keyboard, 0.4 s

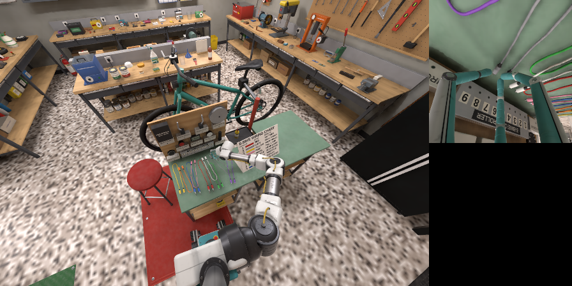R -21 1129 693, -38 87 30, -74 -10 -67, 16, tips 0 -29 199, 6 4 200, -6 4 200. Base. Camera 1167, -1 81 59, 100 1 0

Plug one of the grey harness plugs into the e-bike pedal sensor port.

> f17 w1 x1
